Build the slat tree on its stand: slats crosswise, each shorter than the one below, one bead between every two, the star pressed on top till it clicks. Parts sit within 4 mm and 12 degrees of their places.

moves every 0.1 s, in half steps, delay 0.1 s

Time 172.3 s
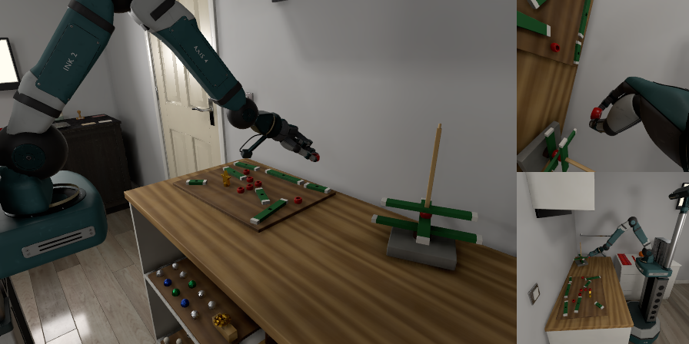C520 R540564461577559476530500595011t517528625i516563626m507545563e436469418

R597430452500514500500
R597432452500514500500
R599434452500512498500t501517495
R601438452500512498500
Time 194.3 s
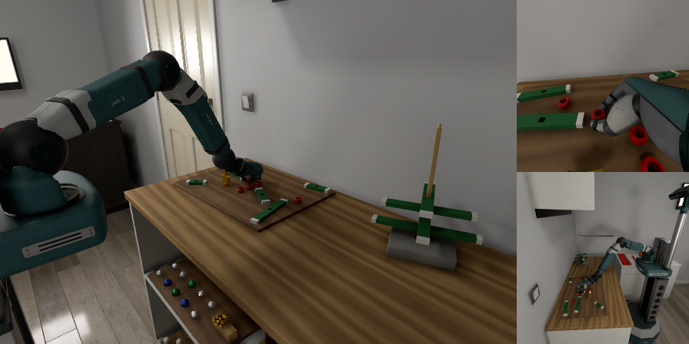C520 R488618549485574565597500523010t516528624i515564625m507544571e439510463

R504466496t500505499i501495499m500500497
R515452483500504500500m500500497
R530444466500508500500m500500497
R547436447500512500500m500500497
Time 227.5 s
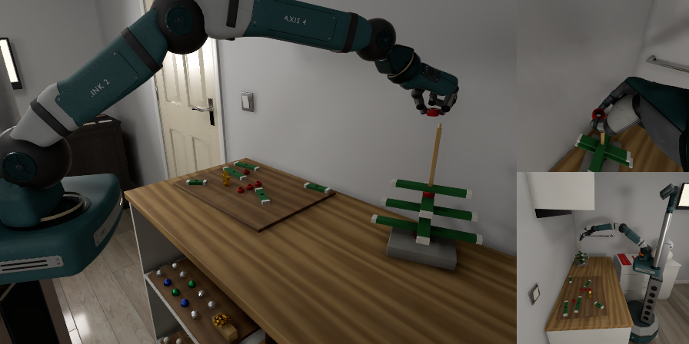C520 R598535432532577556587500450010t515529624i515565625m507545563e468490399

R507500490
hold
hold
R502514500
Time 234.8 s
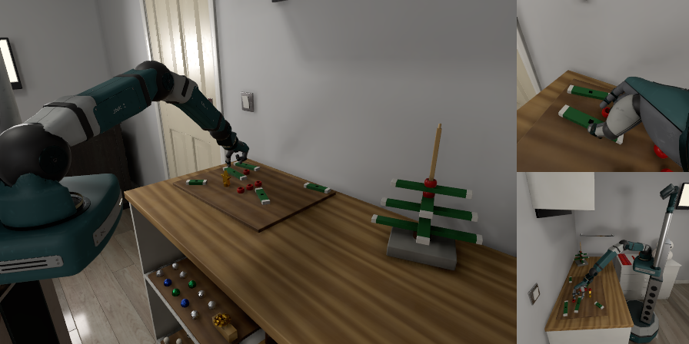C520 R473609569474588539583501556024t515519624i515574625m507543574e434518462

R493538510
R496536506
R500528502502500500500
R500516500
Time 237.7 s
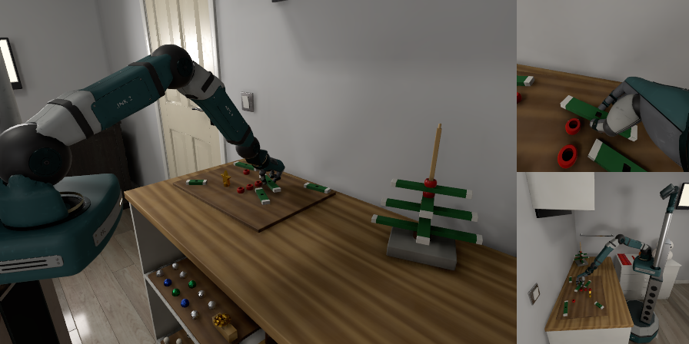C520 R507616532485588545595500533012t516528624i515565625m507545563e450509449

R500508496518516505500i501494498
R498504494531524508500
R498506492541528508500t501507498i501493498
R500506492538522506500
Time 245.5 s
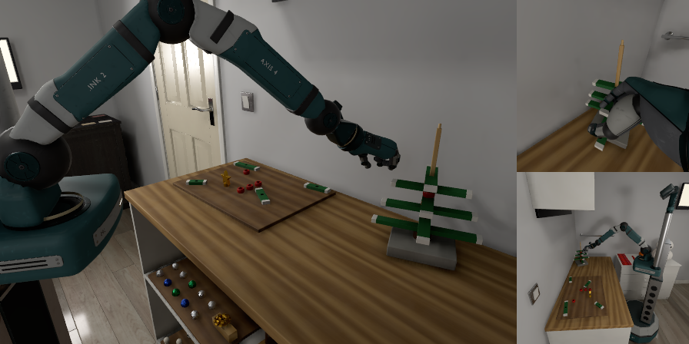C520 R570573451525576559593498463024t515519624i515574626m506543574e460483407

R428528602500480502500
R428528604500480500500
R428528604500480500500
R428528604500480502500
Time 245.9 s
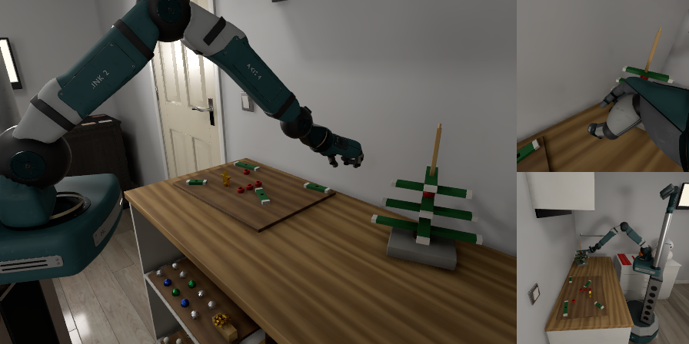C520 R554579472517577562597498477024t515519624i515574626m506543574e457483416

R428530602500480502500
R428530602502480500500
R428528604502480500500
R428528604500480502500
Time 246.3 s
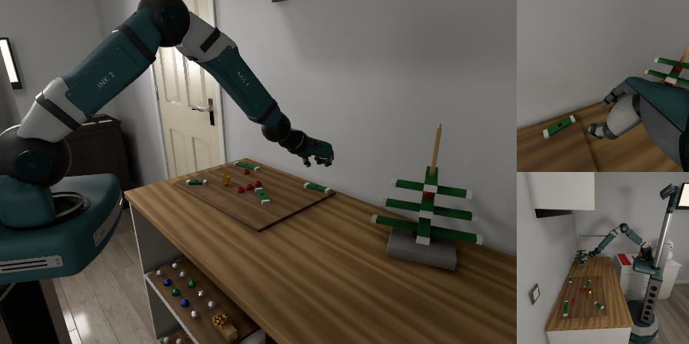C520 R538585494507577564600498491024t515519624i515574626m506543574e454486425

R428528604500480502500
R428530602500480500500
R428528602502480500500
R428530602502480500500
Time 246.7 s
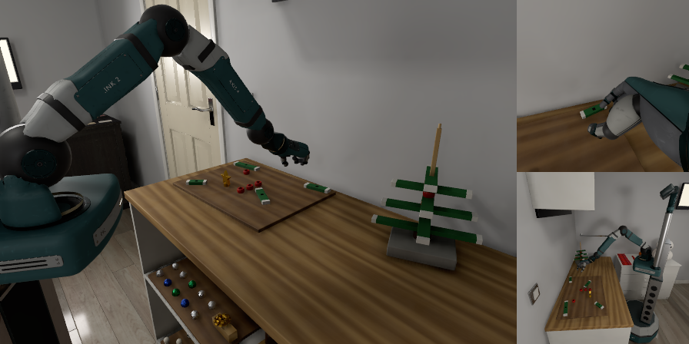C520 R523591515497577564600499506024t515519624i515574626m506543574e451492436

R428530602500482500500
R430528602500482500500
R430528602500482500500
R428528600500482500500
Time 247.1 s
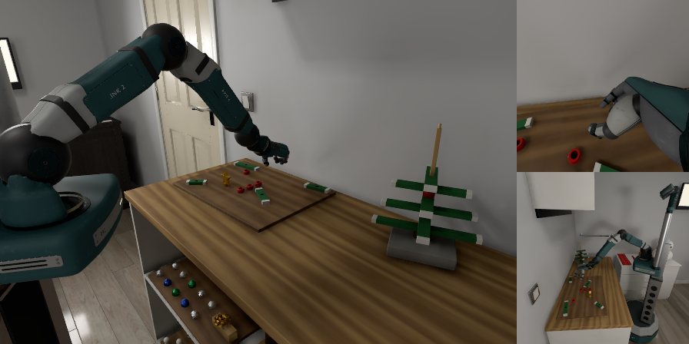C520 R508598537488577563598499520024t515519624i515574626m506543574e446500447

R428528600500482500500
R432528598502484502500
R435528594502486502500
R450522573500488500500
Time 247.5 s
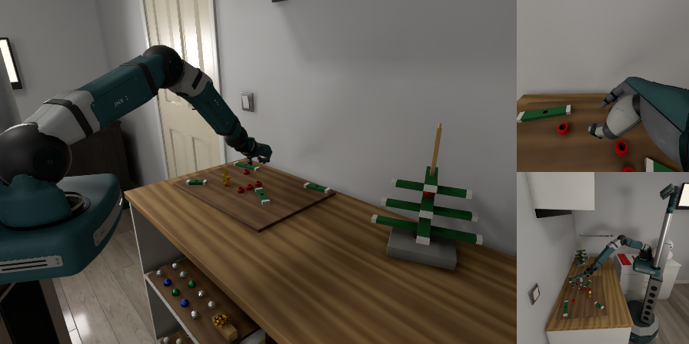C520 R493604558480577561595500532024t515519624i515574626m506543574e441512456

R465514550500492500500
R481504525502496500500
hold
hold
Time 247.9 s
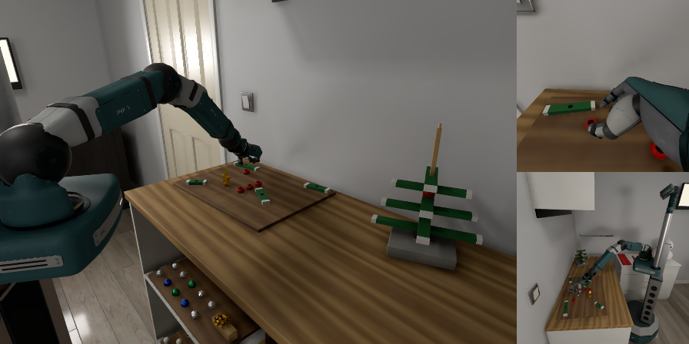C520 R486607567476577560593500537024t515519624i515574626m506543574e439517459

hold
R498512506
R495526514500498500500
R493538518
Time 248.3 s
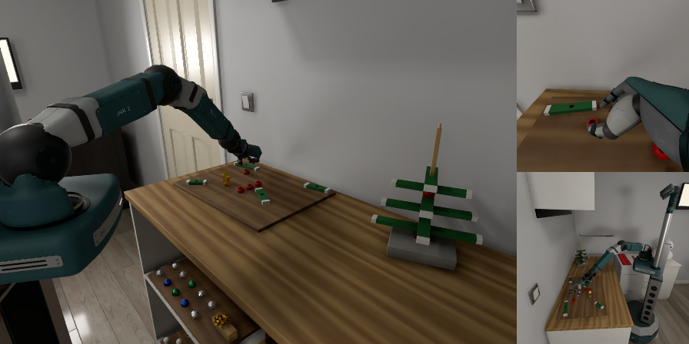C520 R485609568476577560593500537024t515519624i515574626m506543574e439520460

R493538516500498500500
R496536508
R500528502
R500518498
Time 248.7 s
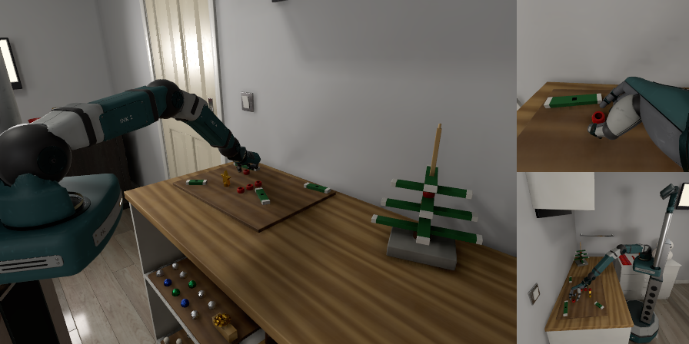C520 R484617571475577559592500538024t515519624i515574626m506543574e439528462

Rt500506500i500493500
R500502500t500512500i500487500
R502502500
Rt500506500
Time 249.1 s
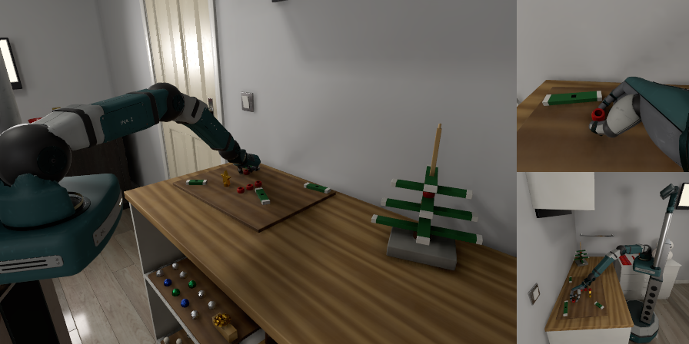C520 R484618571475577559592500538012t515527625i515565626m506543574e439529462

Rt500502499i500495498
Rt500508498i501490497m500500498
Rt501514496i503484495m500500497
R500498500t501516495m500500497
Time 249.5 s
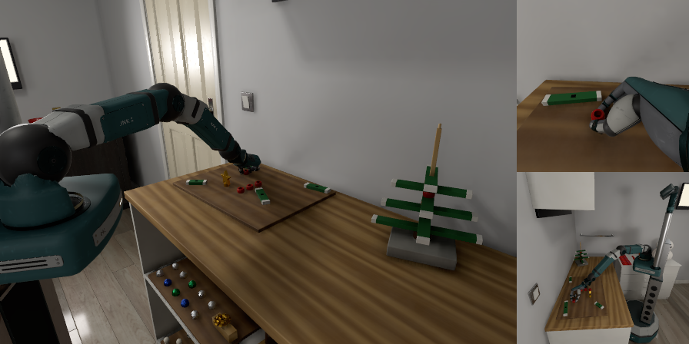C520 R484618571476577559592500538011t516527625i515563625m506543572e439529462

R500484500t501517495i503484495m500500497
R502468498i502484495m500500497
R511456483500502500500m500500497
R526452466500506500500m500500497
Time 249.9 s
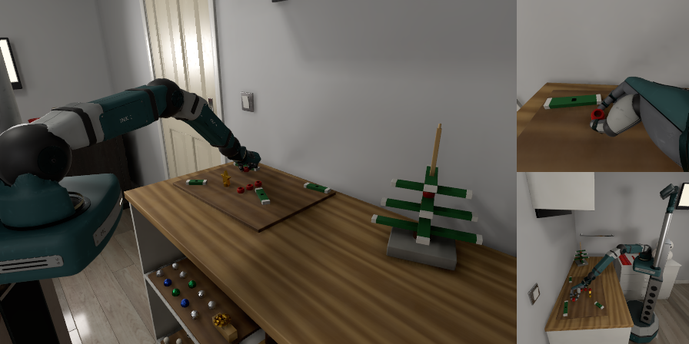C520 R485612569476577560593500537010t515528624i516563626m506544569e439524461

R543448447500510500500
R554446431500512500500m500500497
R564444420500514500500
R567442414500514500500m500500497
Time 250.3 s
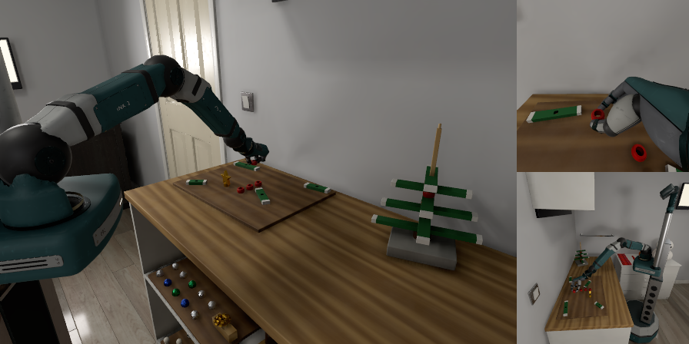C520 R497601556481576562596500529010t515528624i516563626m506544565e443509454

R569442412498516500500
R571442412498516500500
R571442412498516500500m500501499
R571444412500516500500
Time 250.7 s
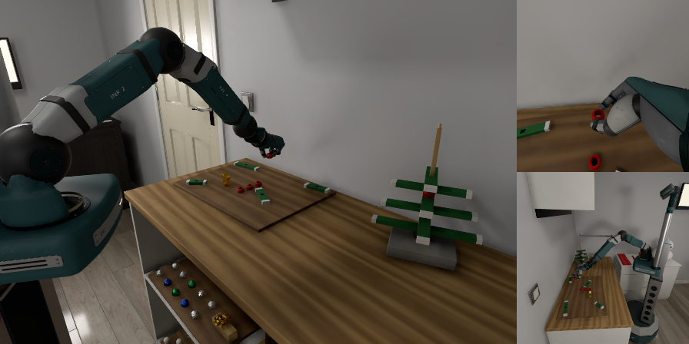C520 R512589537489576563598500518010t515528624i516563626m506544563e446495443

R571444412500518500500
R571444410500518500500
R571444410498518500500
R571446410498518500500
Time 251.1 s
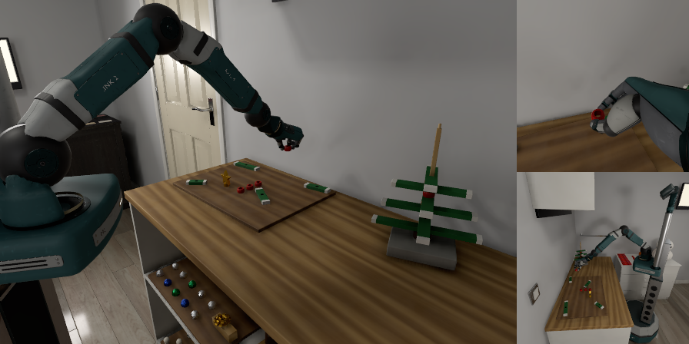C520 R527577519497576565600500505011t515528624i516563626m506545563e449486432

R573446410498518500500
R573446410500518500500
R571446410500518500500
R571448410500518500500
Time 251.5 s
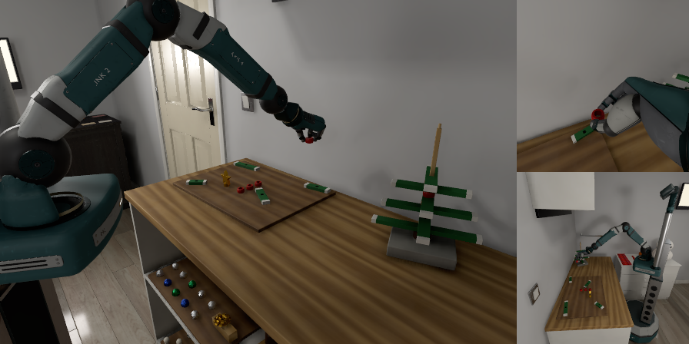C520 R542565500506576564600500492011t515528624i516563626m506545563e450480422

R573448410500518500500
R575448408498518500500
R573450408498518500500
R573450406500518500500
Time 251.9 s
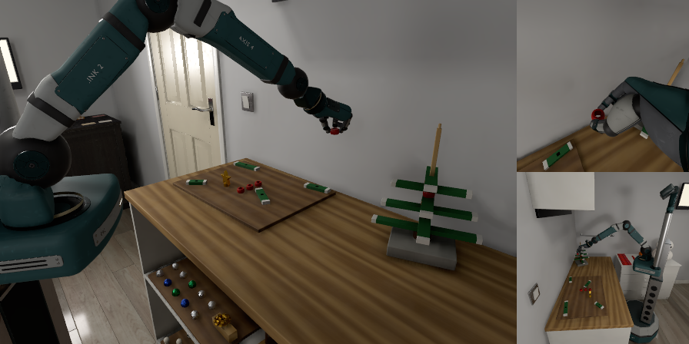C520 R558554481514577563598500479011t515528624i516563626m506545563e452478414

R575452406500518500500
R575454406500518500500
R575456406500518500500
R575456406500516498500
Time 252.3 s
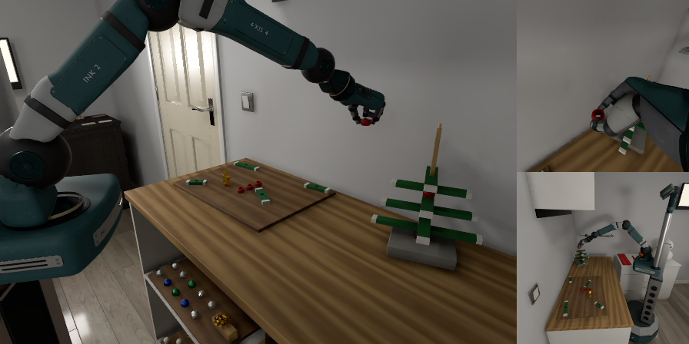C520 R574544462521576561594501466011t515528624i516563626m506545563e456479408

R575460404500516498500
R575466404500516500500
R575470404500516500500
R571478408500516500500t503516496
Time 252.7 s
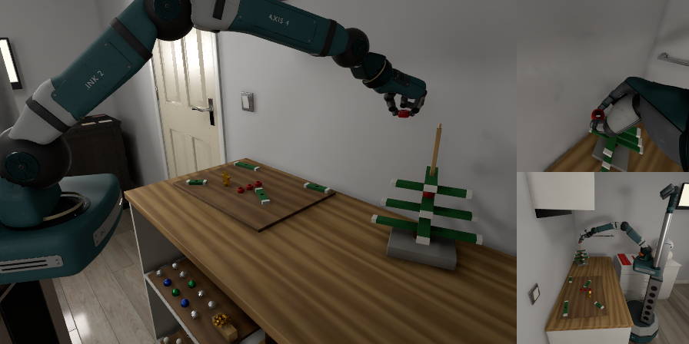C520 R590536443529577557589500455011t515528624i516563626m506545563e463484402

R556488427500512498500
R539496448500508498500
R520498473
R507500488
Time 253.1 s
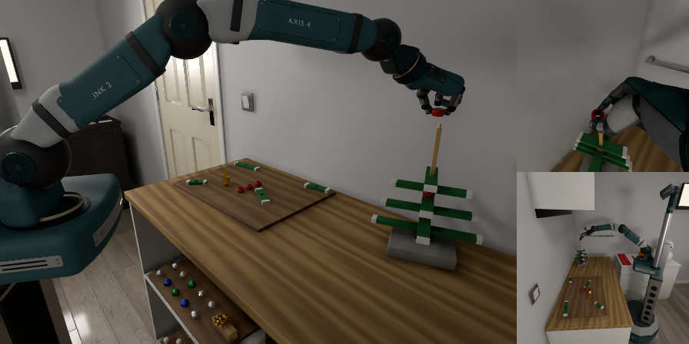C520 R599535431532577556586500449011t517528624i516563626m506545563e469491399

hold
hold
R500516500500500500500
R502530500
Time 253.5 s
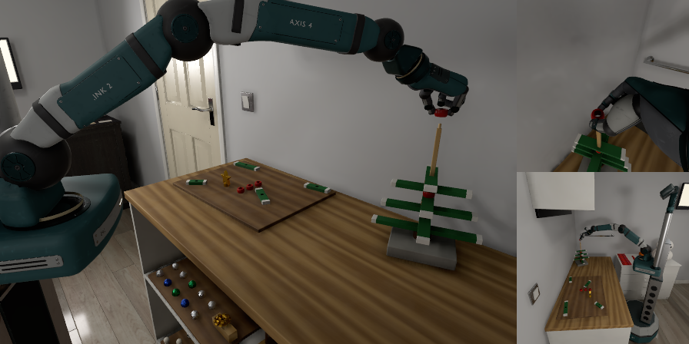C520 R599536431533577555586500449011t517528624i516563626m506545563e469491399

R502532500
R500526500
R498520500
R500520500
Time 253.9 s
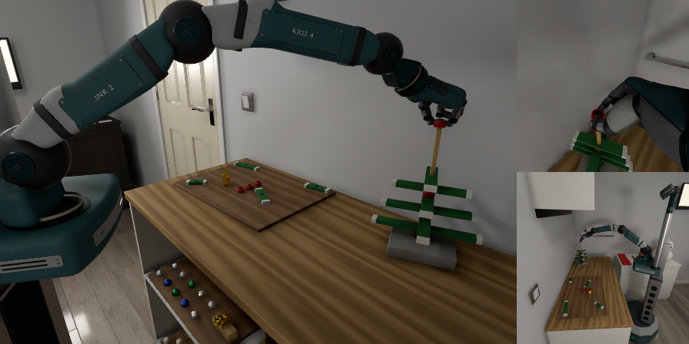C520 R600542431533577555586500449011t517528624i516563626m506545563e470492399

R500528500
R500540498t500516495
R500562500
R500584500
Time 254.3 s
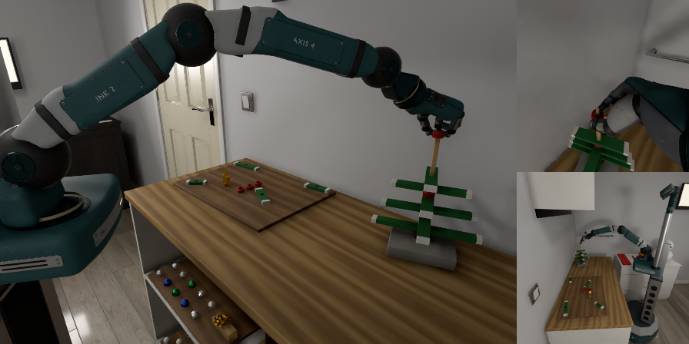C520 R600551431533577555586500449011t516528624i516563626m506545563e471494399

R500592500
R500584500
R500562498500500500500
R498540498t501512497i501487496
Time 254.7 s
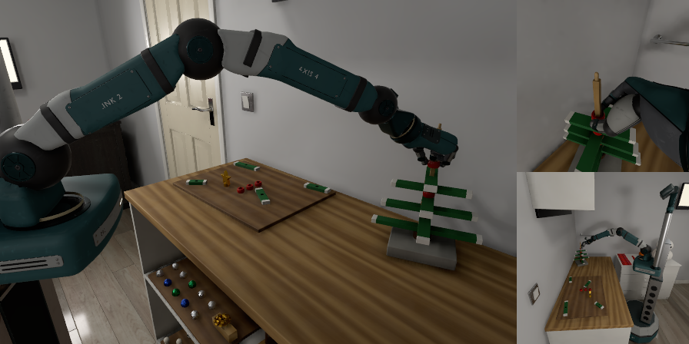C520 R600568431532577555586500449011t516528624i516563626m506545563e475500400

R500516498t500504499i500496499
R500504500t500499500i500501500
Rt500497500i501503500
Rt500495500i500505500
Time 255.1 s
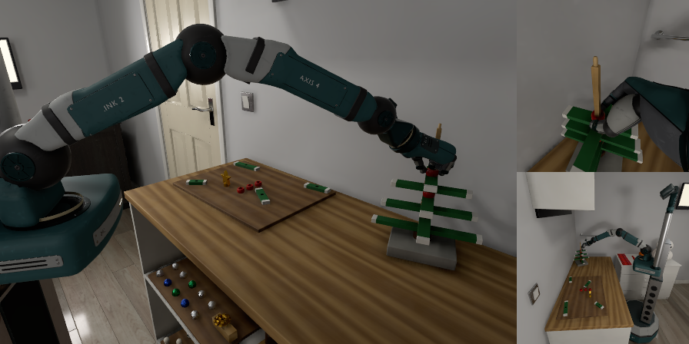C520 R600570431532577555586500449014t515526624i516565626m506545563e475501400

Rt500491500i500511500m500501503
Rt500494500i500508500m500498507
Rt500497500m500499508
Ri500500499m500499507
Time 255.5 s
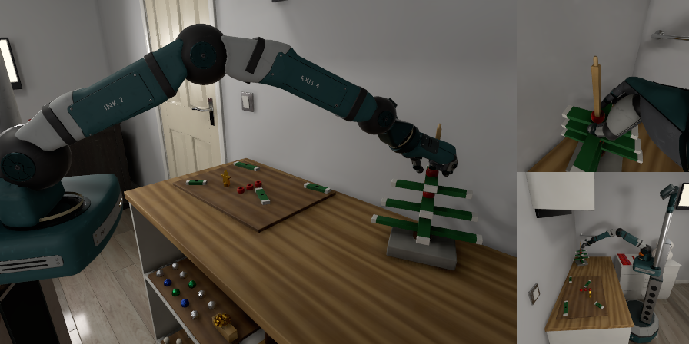C520 R600570431532577555586500449024t515519624i516574626m506543569e475501400

Rt500501500m500500505
Rm500500503
hold
hold
R493488488
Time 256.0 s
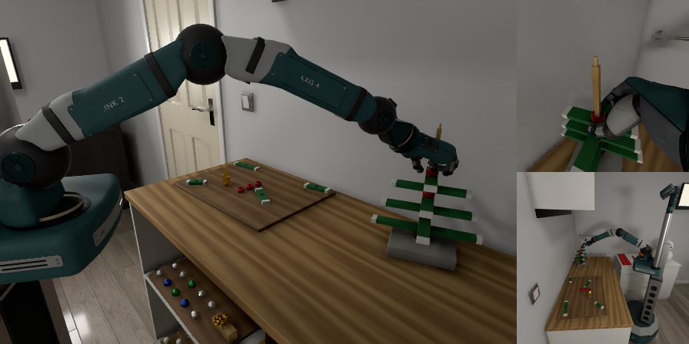C520 R600570431532577555586500449023t515520624i516574625m506543574e475501400

R485476481500502500500
R473474482498500500500
R461484490496498502500
R444496503494494502500
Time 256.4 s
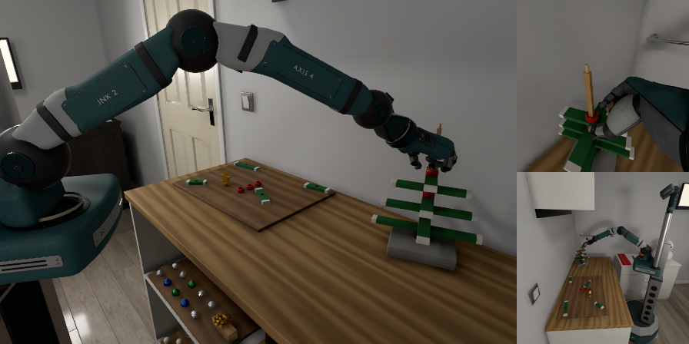C520 R594566427532578554586500449023t515520624i516574625m506543574e471493398

R427506516490488503500
R416516533486482503500
R411522549484476503500
R409528563480472503500
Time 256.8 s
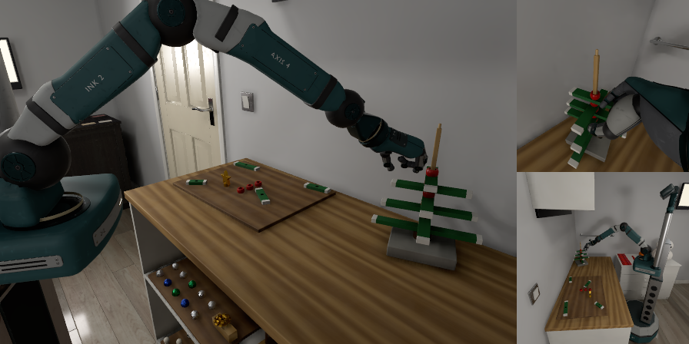C520 R577569433525583550592496460023t515520624i516574625m506543574e462483400

R408530571478468503500
R408532575478466503500
R408532577478464501500
R410532577478464501500
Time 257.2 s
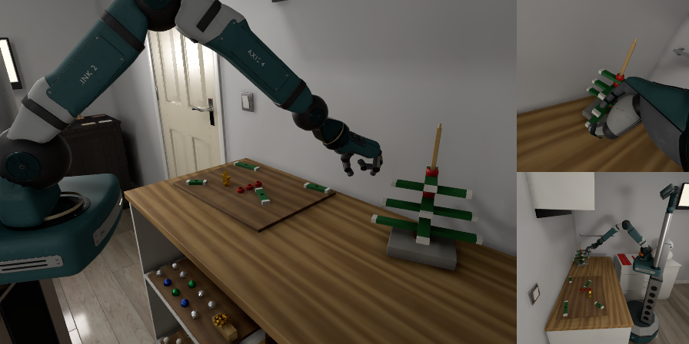C520 R557576447513590541599492485023t515520624i516574625m506543574e456477405

R410532579478462501500
R411534581478460501500
R411532581480460499500
R413532581480460499500
